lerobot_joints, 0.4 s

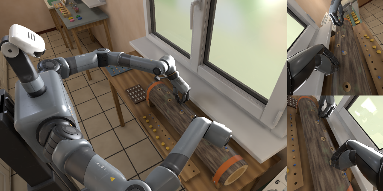R joints 47 79 -51 98 97 -46 -20, 628 -311 1034, 5 0 -100, 72 69 4, 0, tips 16 39 123, 24 53 125, 6 56 124, -13 41 63. L joints 70 35 -63 80 84 -57 -8, 647 -30 1035, -5 1 -100, -45 89 3, 0, tips 17 -39 124, 24 -54 125, 6 -54 124, -13 -40 64. Torso joints 739. Base. Camera 197 -682 1802, 26 69 -67, 90 -43 -10
{"right_j1.pos": 47.5, "right_j2.pos": 78.6, "right_j3.pos": -51.0, "right_j4.pos": 98.0, "right_j5.pos": 97.0, "right_j6.pos": -46.1, "right_j7.pos": -20.0, "right_grip.pos": 0, "right_thumb_x.pos": 16.3, "right_thumb_y.pos": 39.2, "right_thumb_z.pos": 123.2, "right_index_x.pos": 24.0, "right_index_y.pos": 53.4, "right_index_z.pos": 124.7, "right_middle_x.pos": 5.6, "right_middle_y.pos": 55.9, "right_middle_z.pos": 124.2, "right_ring_x.pos": -13.2, "right_ring_y.pos": 40.8, "right_ring_z.pos": 62.9, "left_j1.pos": 70.4, "left_j2.pos": 35.1, "left_j3.pos": -63.4, "left_j4.pos": 80.5, "left_j5.pos": 84.1, "left_j6.pos": -56.7, "left_j7.pos": -7.7, "left_grip.pos": 0, "left_thumb_x.pos": 16.8, "left_thumb_y.pos": -38.5, "left_thumb_z.pos": 123.7, "left_index_x.pos": 24.1, "left_index_y.pos": -53.9, "left_index_z.pos": 124.8, "left_middle_x.pos": 5.6, "left_middle_y.pos": -54.4, "left_middle_z.pos": 124.5, "left_ring_x.pos": -13.2, "left_ring_y.pos": -40.2, "left_ring_z.pos": 63.6, "t1.pos": 739.4, "forward.pos": 0.0, "left.pos": 0.0, "turn_left.pos": 0.0}

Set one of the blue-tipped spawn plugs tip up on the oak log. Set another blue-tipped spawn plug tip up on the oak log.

{"right_j1.pos": 47.4, "right_j2.pos": 78.6, "right_j3.pos": -51.1, "right_j4.pos": 98.2, "right_j5.pos": 96.8, "right_j6.pos": -45.9, "right_j7.pos": -19.8, "right_grip.pos": 0, "right_thumb_x.pos": 17.3, "right_thumb_y.pos": 42.2, "right_thumb_z.pos": 123.2, "right_index_x.pos": 24.1, "right_index_y.pos": 52.0, "right_index_z.pos": 123.7, "right_middle_x.pos": 5.6, "right_middle_y.pos": 54.2, "right_middle_z.pos": 123.5, "right_ring_x.pos": -13.1, "right_ring_y.pos": 40.9, "right_ring_z.pos": 62.8, "left_j1.pos": 70.2, "left_j2.pos": 35.2, "left_j3.pos": -63.4, "left_j4.pos": 80.7, "left_j5.pos": 84.0, "left_j6.pos": -56.6, "left_j7.pos": -7.7, "left_grip.pos": 0, "left_thumb_x.pos": 17.4, "left_thumb_y.pos": -41.9, "left_thumb_z.pos": 122.9, "left_index_x.pos": 24.1, "left_index_y.pos": -51.4, "left_index_z.pos": 124.0, "left_middle_x.pos": 5.6, "left_middle_y.pos": -53.1, "left_middle_z.pos": 124.0, "left_ring_x.pos": -13.1, "left_ring_y.pos": -40.2, "left_ring_z.pos": 63.5, "t1.pos": 739.4, "forward.pos": 0.1, "left.pos": 0.0, "turn_left.pos": 0.0}
